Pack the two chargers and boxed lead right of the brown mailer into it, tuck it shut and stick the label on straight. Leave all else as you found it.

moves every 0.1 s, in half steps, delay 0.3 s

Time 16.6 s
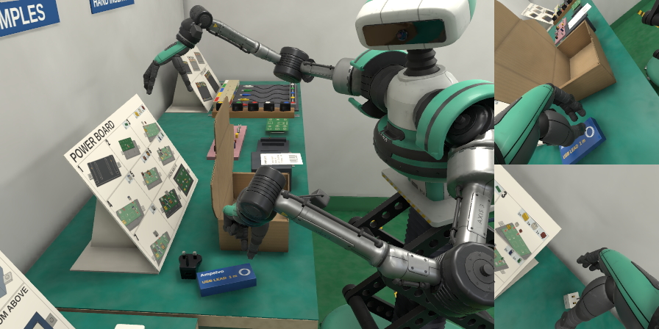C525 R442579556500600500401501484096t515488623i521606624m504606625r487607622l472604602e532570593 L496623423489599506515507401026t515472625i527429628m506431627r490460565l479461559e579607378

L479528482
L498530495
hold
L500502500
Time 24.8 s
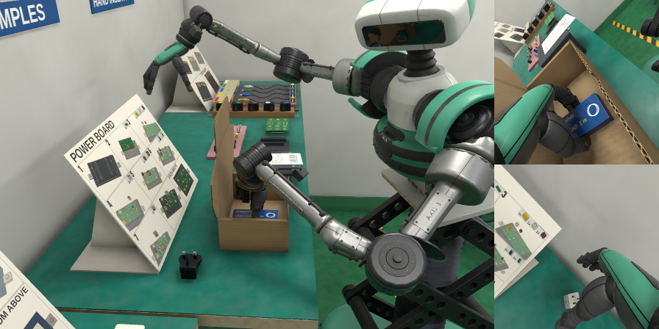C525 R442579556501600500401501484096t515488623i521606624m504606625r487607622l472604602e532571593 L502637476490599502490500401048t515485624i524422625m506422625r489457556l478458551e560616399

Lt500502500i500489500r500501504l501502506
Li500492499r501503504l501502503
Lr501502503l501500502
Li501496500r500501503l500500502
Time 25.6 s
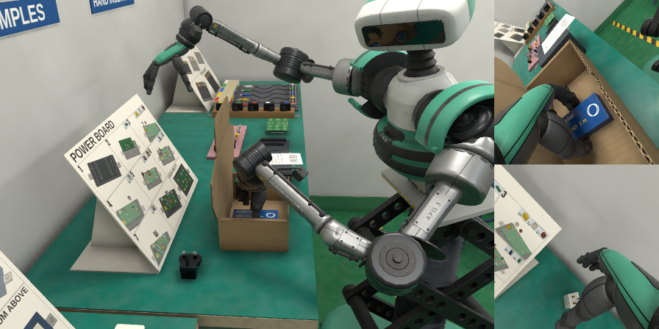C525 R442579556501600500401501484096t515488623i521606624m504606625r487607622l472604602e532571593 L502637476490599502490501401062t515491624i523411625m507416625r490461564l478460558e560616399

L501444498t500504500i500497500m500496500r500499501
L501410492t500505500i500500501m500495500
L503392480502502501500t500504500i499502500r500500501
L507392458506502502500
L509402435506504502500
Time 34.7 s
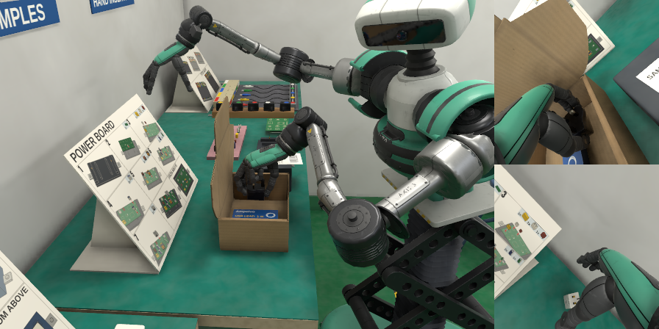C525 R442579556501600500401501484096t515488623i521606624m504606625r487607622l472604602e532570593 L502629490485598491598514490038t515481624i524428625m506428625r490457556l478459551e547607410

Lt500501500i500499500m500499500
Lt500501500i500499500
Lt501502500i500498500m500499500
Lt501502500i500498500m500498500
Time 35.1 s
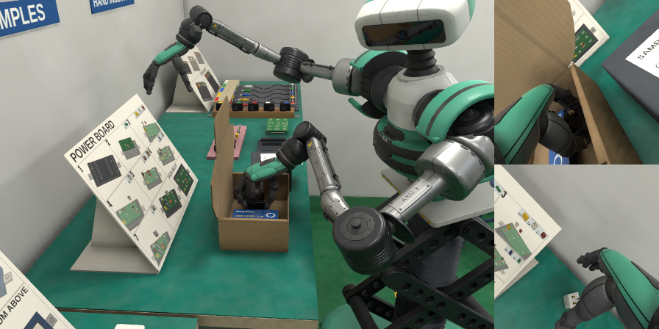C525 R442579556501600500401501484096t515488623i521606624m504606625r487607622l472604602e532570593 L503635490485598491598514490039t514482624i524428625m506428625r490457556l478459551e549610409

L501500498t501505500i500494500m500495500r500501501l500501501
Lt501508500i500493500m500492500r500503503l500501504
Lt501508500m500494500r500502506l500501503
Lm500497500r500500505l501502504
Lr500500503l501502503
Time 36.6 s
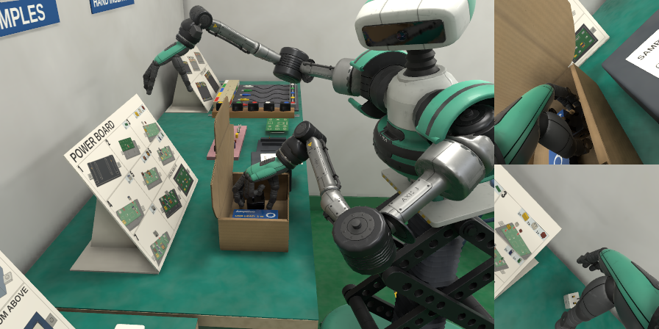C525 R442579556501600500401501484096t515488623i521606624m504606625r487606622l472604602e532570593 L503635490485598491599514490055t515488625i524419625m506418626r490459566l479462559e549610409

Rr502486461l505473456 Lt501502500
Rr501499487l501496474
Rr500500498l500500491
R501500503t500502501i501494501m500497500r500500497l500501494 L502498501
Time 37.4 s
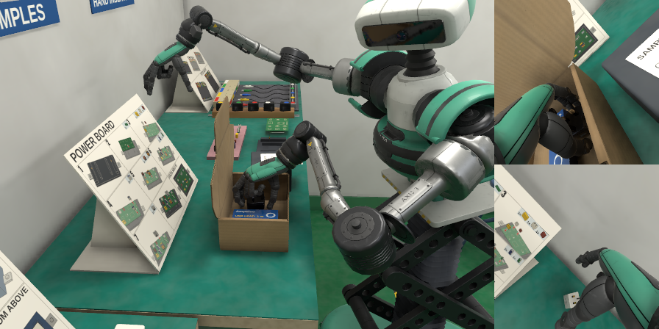C525 R442579557501600500401501484096t515489623i524602625m506605625r490540568l479539561e532571593 L503635490485599491599514490056t516490625i524419625m506418626r490459566l479461559e549610409

R508500560t500501500i500500499m501500500 L562414488498512487500e479448488
R506500543t500508500i500495500m500497500r500500499l500500499 L587436478499520480500e487430466
R503498520t500502500i500499500m500498500l501500500 L593452461497526473500e500422441
Rt500508501i500496501m500496500l500500499 L582464444494530470500e517422423
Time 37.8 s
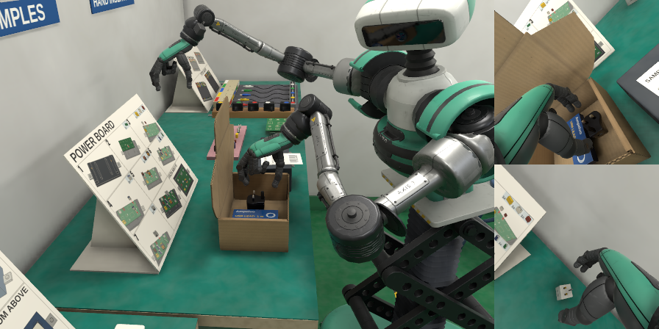C525 R443579570501600500401501484076t515501624i524592625m506593625r490540566l479539560e536571597 L507617490488599492599511487055t515489625i524418625m506418626r490459566l479461559e545605410

R500498500t500498500i500501500m500499500l500500501 L531468426496528475500e545428406
L478470409499526485500e570454402
Rm500501500r500500501 L449472399501524496500
L446480396505520504500
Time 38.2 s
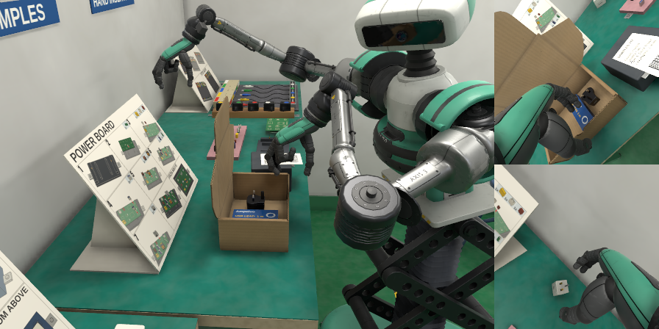C525 R443579574501600500401501484068t515506625i524589626m506590625r490540566l479539559e538571599 L525608480504599489594493468055t515488625i524418625m506418626r490459566l479461559e545590399

L451484393509518512500e601510428
R500500500l500500499 L455486390510516514500
L460488392511516517500
L466490400511514517500
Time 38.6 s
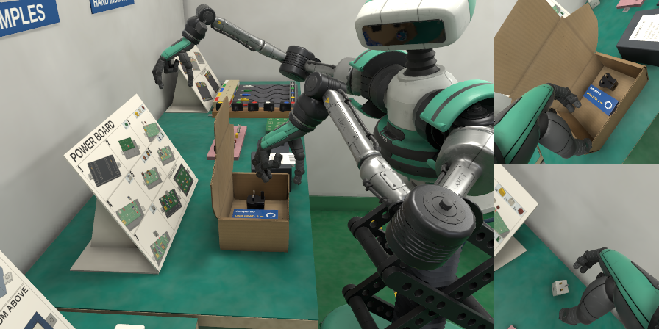C525 R443579574501600500401501484072t515503625i524590625m506591625r490540566l479539560e538571599 L515603459503599491588493453055t515488625i524418625m506418626r490459566l479461559e562584379

L474492420510510514500
L480494444507508509500
L489496471
hold
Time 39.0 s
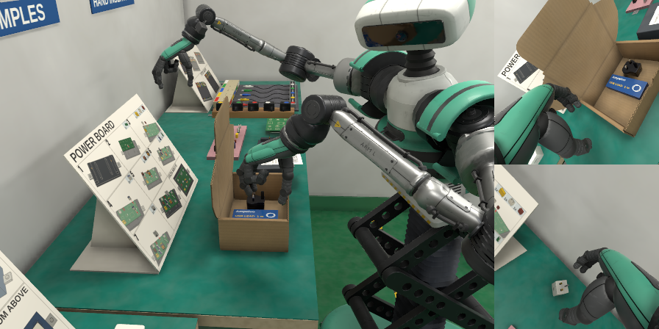C525 R443579574501600500401501484072t515503625i524590625m506591625r490540566l478539559e538571599 L506601437491600499582507443055t515488625i524418625m506418626r490459566l479461559e585583367

L500500500
hold
hold
R499500497499502502500
R495500492495502502500
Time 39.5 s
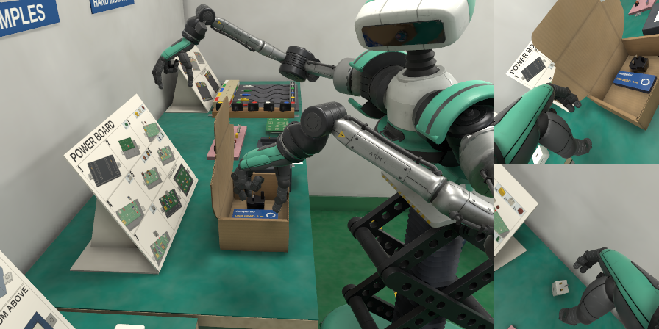C525 R443579574501600500401501484072t515503625i524590625m506591625r490540566l478539559e538571599 L504600431488599502580511441055t515488625i524418625m506418626r490459566l479461559e592582366

R489502483490504505500
R482504472483506507500
R477506464476510508500
R473504456467512509500
R470504447460514511500
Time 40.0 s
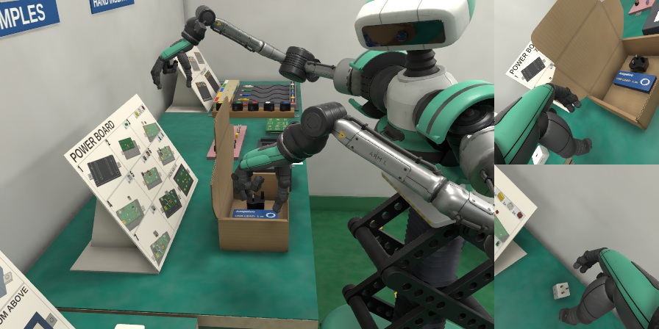C525 R442579572499600497401498486072t515503625i524590625m506591625r490540566l478539559e538571599 L504600431488599502580511441055t515488625i524418625m506418626r490459566l479461559e591582366

R469502440454514511500
R467498437445516510500
R466494435437518509500
R467490437427520508500
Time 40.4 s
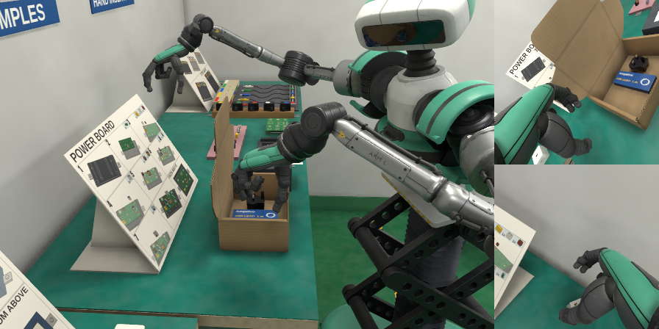C525 R436580561491596474401490496073t515503625i524591625m506591625r490540566l478539559e537575598 L504600431488599502580511441055t515488625i524418625m506418626r490459566l479461559e591582366

R468484442420522505500
R472476449413522500500
R476472460403520497500
R478470477396520494500e510540497
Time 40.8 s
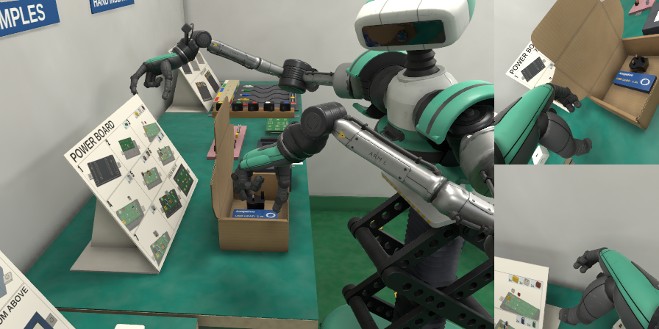C525 R428579546480574436402487516073t515503625i524591625m506591625r490540566l478539559e536582597 L504600431488599502580511441055t515488625i524418625m506418626r490459566l479461559e591582366

R484466496390518492500e513540498
R492458516384514490500e515540499
R500450536380510486500
R509438552373502486500
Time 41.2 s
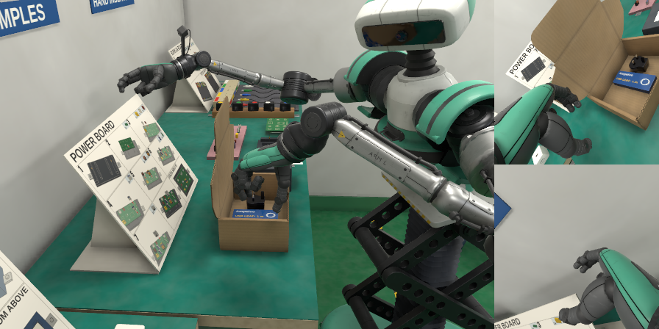C525 R422571536468517407406508534073t515503625i524591625m506591625r490540566l478539559e537590595 L504600431488599502580511441055t515488625i524418625m506418626r490459566l479461559e591581366

R519432564369494487500
R525434573369488487500e517502517
R526440580369484487500e517492519
R526458580366478488500e516496514
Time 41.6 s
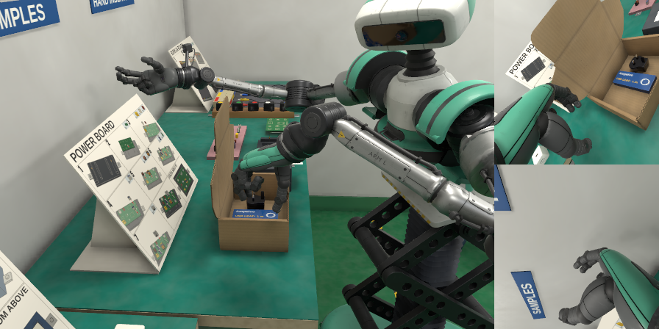C525 R421557543458443429412544517073t515503625i524591625m506591625r490540566l478539559e541598595 L504600431488599502580511441055t515488625i524418625m506418626r490459566l479461559e591581366

R525478579367476490500e514498514
R522500574369476491500e514496514
R519520566371478492500e514494514
R519532560372482494500e512492513
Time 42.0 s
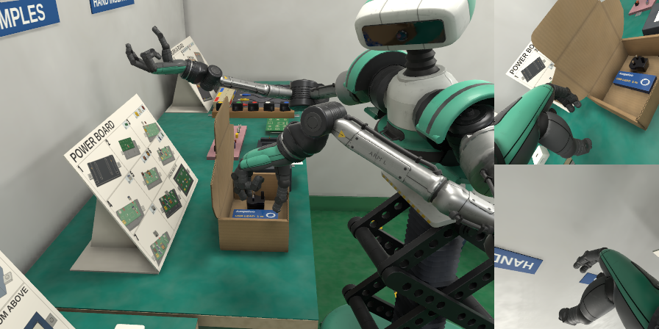C525 R425544560453412491418547467073t515503625i524591625m506591625r490540566l478539559e544597599 L504600431488599502580511441055t515488625i524418625m506418626r490459566l479461559e592581366

R519548554374488495500e511494510
R520558550374494495500e507494509
R522568544374504495500e504494506
R525580537379514493500e499494502
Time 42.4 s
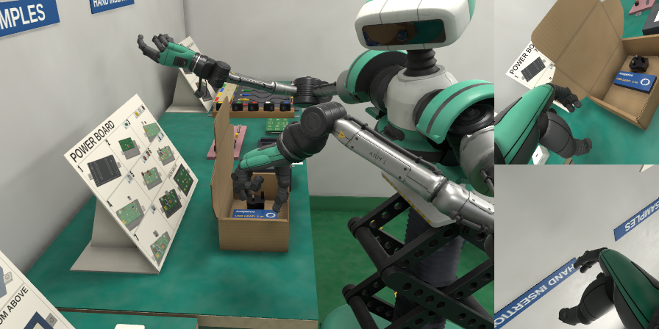C525 R429548580440451564431490428073t515503625i524591625m506591625r490540566l478539559e548596603 L504600431488599502580511441055t515488625i524418625m506418626r490459566l479461559e591581366

R530578528388522491500e496494499
R535576515400528489500e492496497
R539570504411530487500e491496495
R543564494423530485500e491498495
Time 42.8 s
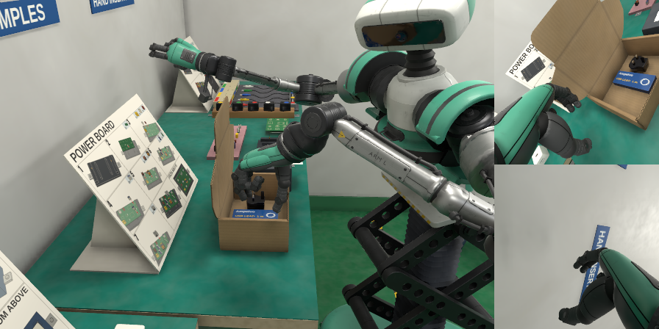C525 R434565590441525577428440464073t515503625i524591625m506591625r490540566l478539559e549594604 L504600431488599502580511441055t515488625i524418625m506418626r490459566l479461559e591581366

R545558487431530484500e491496495
R545550482440528483500e491498495
R545538482451528482500e491496495
R543532481459524483500e493496495
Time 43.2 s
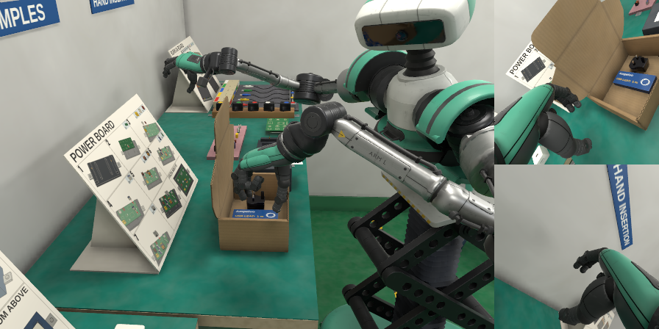C525 R443583591460575552421443522073t515503625i524591625m506591625r490540566l478539559e548593604 L504600431488599502580511441055t515488625i524418625m506418626r490459566l479461559e591581366

R538524482468522484500e493496495
R533518484475518487500e493498495
R526514486481514489500e494498498
R519510490486510491500e496498499
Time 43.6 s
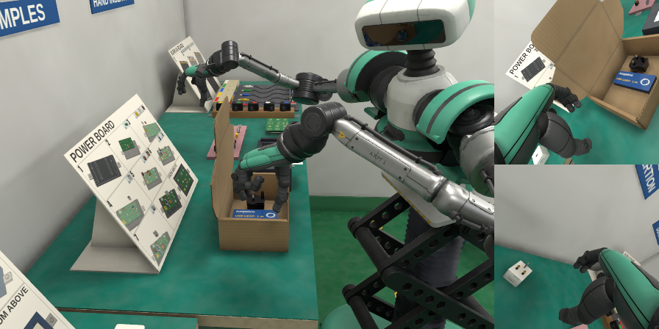C525 R453594586478594525423468556073t515503625i524591625m506591625r490540566l478539559e548593604 L504600431488599502580511441055t515488625i524418625m506418626r490459566l479461559e591581366

R513504494492506493500
R508500496495504496500
R503500499
R500500500500500500500
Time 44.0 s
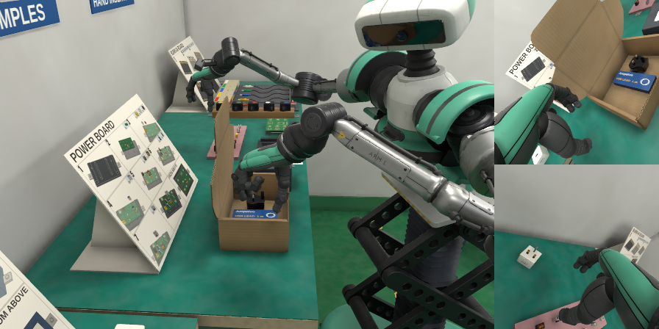C525 R460597583488599511428484568073t515503625i524591625m506591625r490540566l478539559e547592603 L504600431488599502580511441055t515488625i524418625m506418626r490459566l479461559e591582366

hold
hold
R478506503
R451512506
R425522507
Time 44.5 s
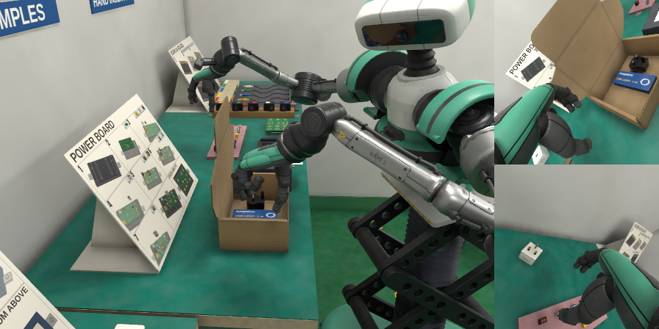C525 R461598583490599510429486569073t515503625i524591625m506591625r490540566l478539559e547592603 L504600431488599502580511441055t515488625i524418625m506418626r490459566l479461559e591581366

R407526509
R397528509
R396530511
R405534510
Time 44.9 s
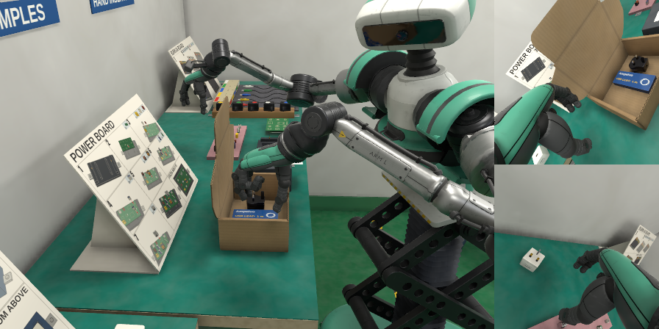C525 R451600584491599510429487569073t515503625i524591625m506591625r490540566l478539559e541593598 L504600431488599502580511441055t515488625i524418625m506418626r490459566l479461559e591581366

R420538509
R451540506
R482540502
R497526501
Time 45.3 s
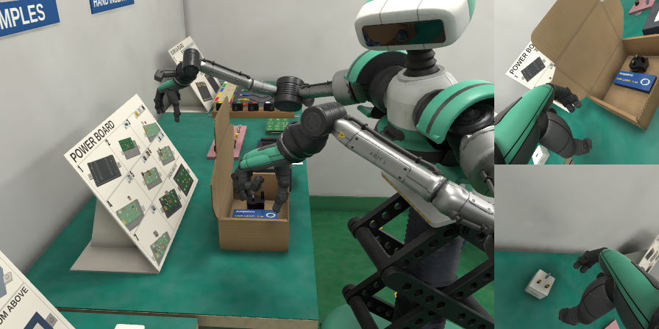C525 R430607586492599509429487569073t515503625i524591625m506591625r490540566l478539559e529592585 L504600431488599502580511441055t515488625i524418625m506418626r490459566l479461559e591581366

hold
R502500501
hold
R500504500
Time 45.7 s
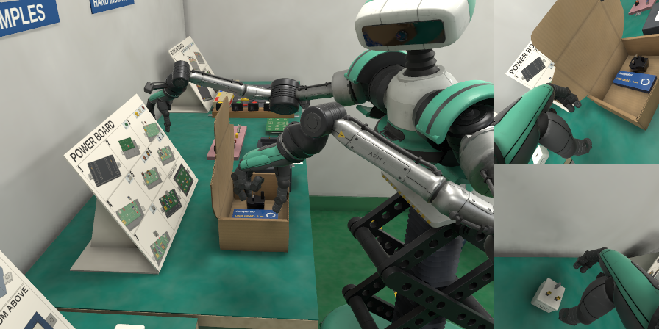C525 R423615586491599510429486569073t515503625i524591625m506591625r490540566l478539559e527592580 L504600431488599502580511441055t515488625i524418625m506418626r490459566l479461559e591581366

R495522496
R492544493
R490562492e502514494
R491568495
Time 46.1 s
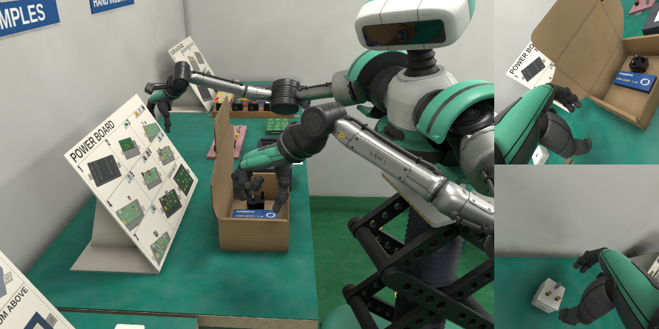C525 R423615586490599510429486569073t515503625i524591625m506591625r490540566l478539559e527593580 L504600431488599502580511441055t515488625i524418625m506418626r490459566l479461559e591581366

R494562498
R498550499
R500528500
hold
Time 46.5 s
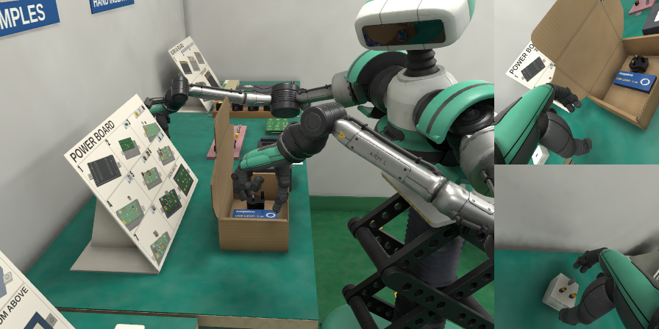C525 R422626585490599510429486569073t515503625i524591625m506591625r490540566l478539559e527596579 L504600431488599502580511441055t515488625i524418625m506418626r490459566l479461559e591581366

hold
Rt500502500i500497500m500497500
Rt500504500i500495500m500495500
Ri500495500m500495500
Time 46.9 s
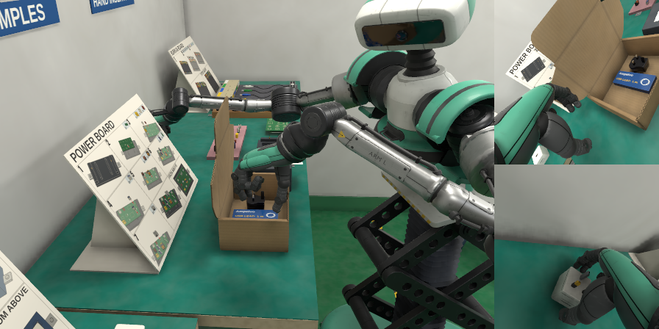C525 R421634585490599510429486569073t515503625i524591625m506591625r490540566l478539559e528598578 L504600431488599502580511441055t515488625i524418625m506418626r490459566l479461559e591581366

Rt500504500i500495500m500495500
Rt500504500i500495500m500495500
Rt500504500i500495500m500495500
Rt500504500i500495500m500495500
Rt500504500i500495500m500495500
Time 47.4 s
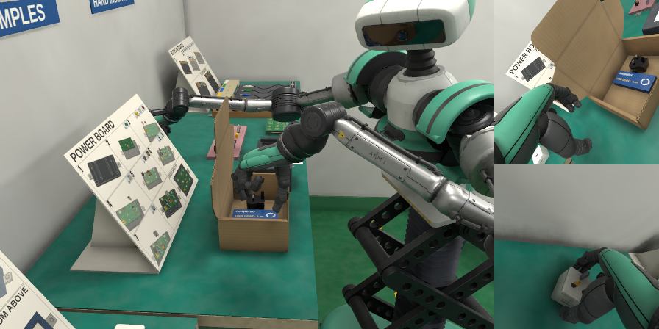C525 R421634585490599510429486569063t515507625i524585625m506586625r490540566l478539559e528598578 L504600431488599502580511441055t515488625i524418625m506418626r490459566l479461559e591581366

Rt500504500i500495500m500495500
Rt500504500i500495500m500495500
Rt500504500i500495500m500495500
Rt500499500i500499500m500495500
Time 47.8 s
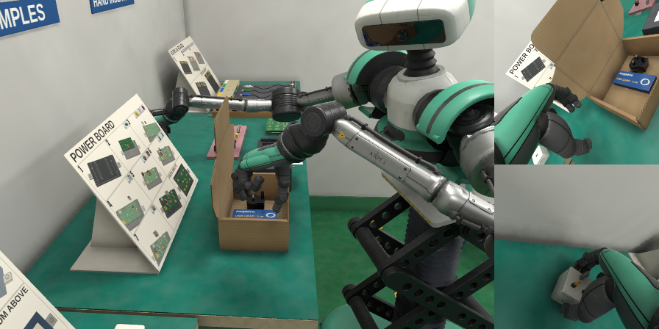C525 R421634585490599510429486569052t515512625i524579625m506579625r490540566l478539559e528598578 L504600431488599502580511441055t515488625i524418625m506418626r490459566l479461559e591581366

Rt500510499i499496500m500496499r500501499
Rt501522496i499491498m500492497r500500497l501500497
Rt502531493i499487497m500488496
Ri499487497r500500497
Rt502530493i499484497m499485496r500500497l501501497
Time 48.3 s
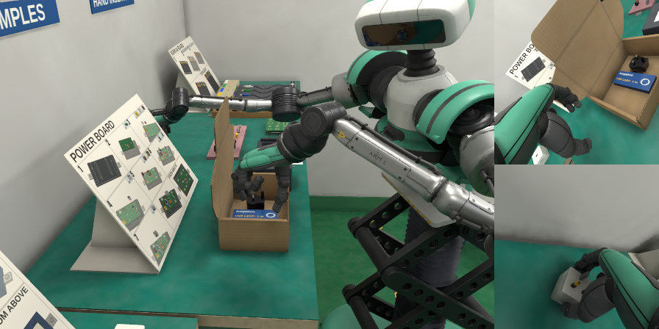C525 R421634585490599510429486569046t515514625i523574626m506574626r490540566l478539559e528598578 L504600431488599502580511441055t515488625i524418625m506418626r490459566l479461559e591581366

Rr500500497
Rr500500497
R502494501m500485495r500500497l500500498
R502474501
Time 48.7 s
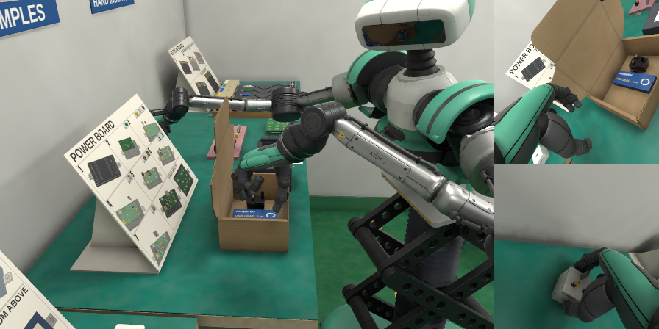C525 R421634585490599510429486569043t515515624i524574625m506574625r490540562l479540555e528598578 L504600431488599502580511441055t515488625i524418625m506418626r490459566l479461559e591581366

R504448495r500501497l500500498
R517426476500490500500
R532420454500478500500
R549434435500468500500r499501499l500501499
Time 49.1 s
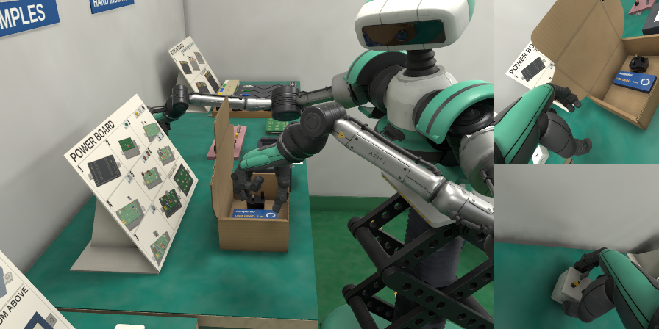C525 R421631585490599510429486569043t515515624i524573626m506574625r491540559l479540553e528598578 L504600431488599502580511441055t515488625i524418625m506418626r490459566l479461559e591581366

R559452419500462500500e531508543
R560462415498460499500e529506538
R557466419499462497500t503531492r500502499l500501499e522502527
R547472436499470497500
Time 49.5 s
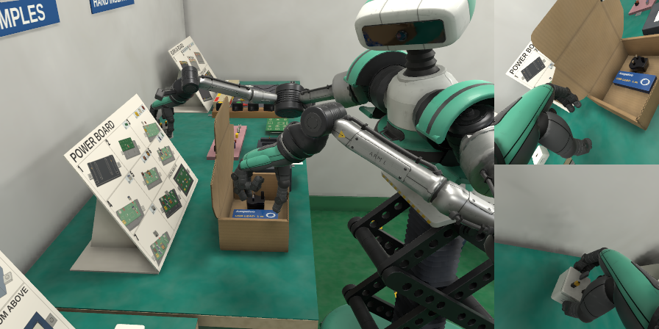C525 R429616573487599508418485555043t515515624i524573626m507574625r490541557l479540551e531597584 L504600431488599502580511441055t515488625i524418625m506418626r490459566l479461559e591581366

R533482455499478497500
R517490476
hold
hold
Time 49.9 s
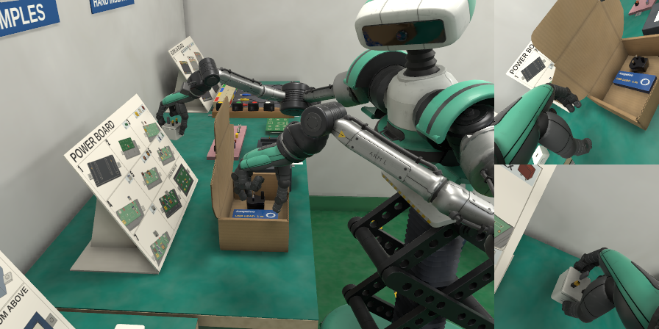C525 R440609558486599505407485534043t515515624i524573626m507574625r490543556l478542550e536598591 L504600431488599502580511441055t515488625i524418625m506418626r490459566l479461559e591581366

hold
B499502498
B496508494
B490517487
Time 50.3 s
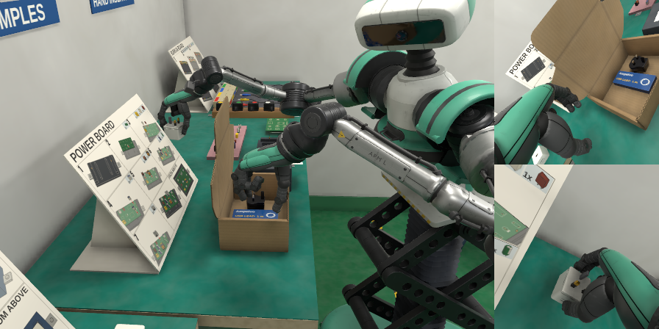C525 R441608556486599504406486531043t516515624i524573626m507574625r490543556l478542550e536598591 L504600431488599502580511441055t515488625i524418625m506418626r490459566l479461559e591581366

B485526480
L506498494501500503500 B482533474
B479539470
R501500498 B477543467
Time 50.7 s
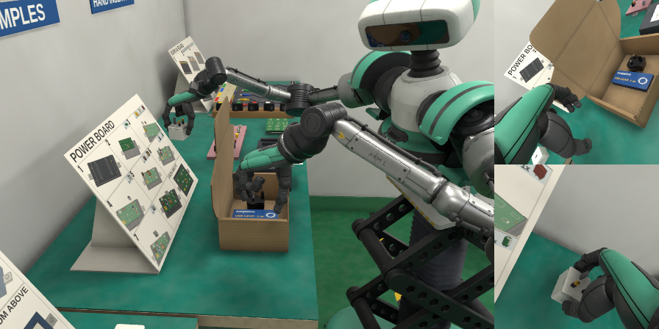C525 R446609557487599504407486534043t516515624i524573626m507574625r490543556l478542550e541598589 L505601431489599502579510439055t515488625i524418625m506418626r490459566l479461559e591581363

B476545465
B477544465
B478541468
B479537471
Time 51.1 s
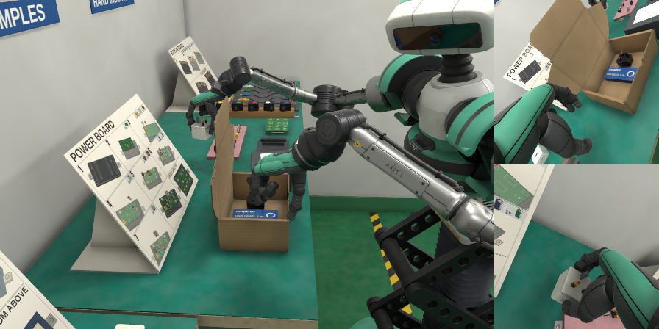C525 R462609556487599506410486541043t516515624i524573626m507574625r490543556l478542550e560598580 L511600425488599503574511433055t515488625i524418625m506418626r490459566l479461559e591581350

B482531475
B487524481
B492515489
hold
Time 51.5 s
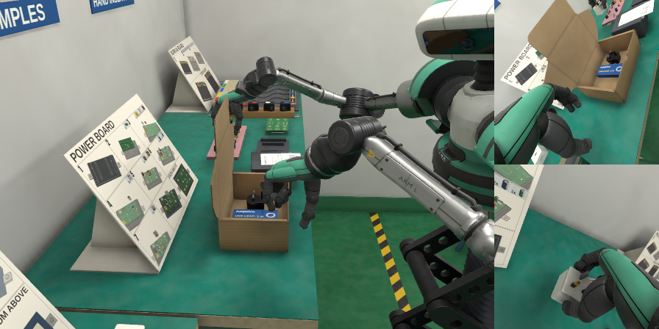C525 R483608554488599507415486551043t516515624i524573626m507574625r490543556l478542550e581598569 L517600418488599505566511426055t515488625i524418625m506418626r490459566l479461559e589581337

L498500506
hold
hold
hold
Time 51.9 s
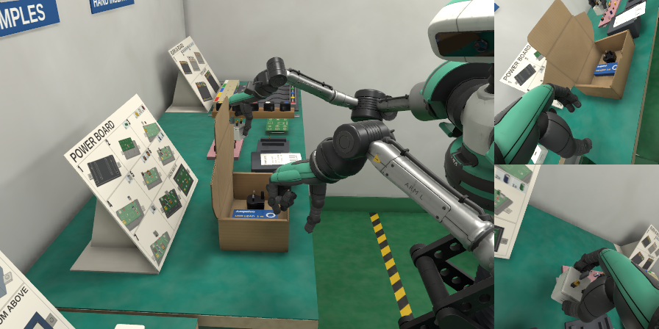C525 R488608552488599508416486553043t516515624i524573626m507574625r490543556l478542550e588598564 L519600416488599505564512424055t515488625i524418625m506418626r490459566l479461559e588581332

hold
hold
Rt504530492i498485496
hold
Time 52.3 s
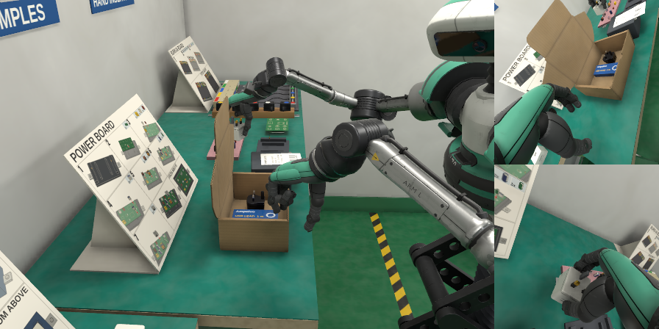C525 R488608553488599507416486553043t516515624i524573626m507574625r490543556l478542550e588598564 L519600417488599505564511424055t515488625i524418625m506418626r490459566l479461559e588581332

hold
R515498476500496500500 L480488484500508500500
R529496449499492502500 L458474470501518498500
R541496421501490503500 L437464456501526496500
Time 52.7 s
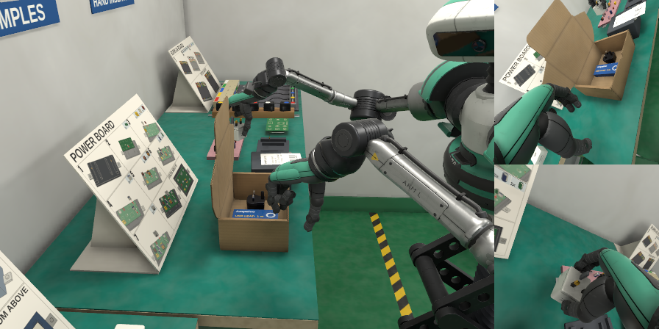C525 R488609553488599507416486553043t517515624i524574625m507573625r490543556l478542550e588598564 L518600417488599505564511424055t515488625i524418625m506418626r490459566l479461559e588581332

R548496403501488503500t501530493m499486496 L427460450501530496500
R548496392499486502500 L437464456501526496500
R543496388499484502500 L456474469499520497500
R535494385499482502500e473510475 L478486484
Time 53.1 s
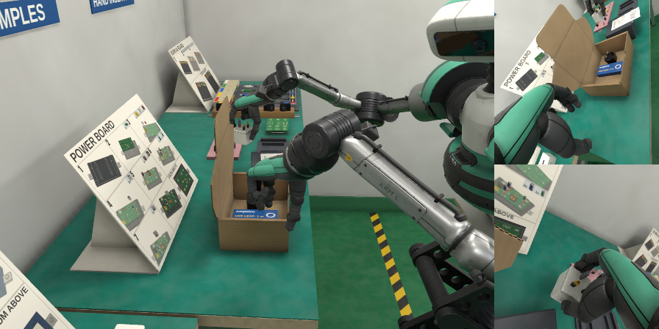C525 R493608543486599507414485549043t517515624i524574625m506573625r490543556l478542550e590600564 L510596411490599507555511417055t515488625i524418625m506418626r490459566l479461559e584583334

R526494382500482500500e462508465 L493496495
R516494380499484497500e450508450 L500498500499500502500
R506496379499484497500e445506440
R497496380501482498500
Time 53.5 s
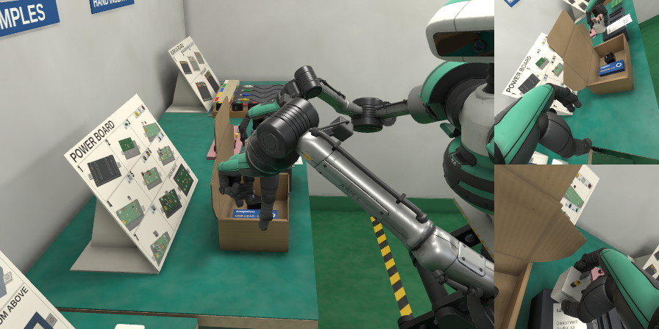C525 R503607519483598505409483539043t517515624i524574625m506573625r490543556l478542550e588603561 L500590404494599508542510410055t515488625i524418625m506418626r490459566l479461559e575583340

R490496381501482498500t500531493
R483494381499482497500 L500500500
R479496382499484497500
R478496386501484498500e456482422
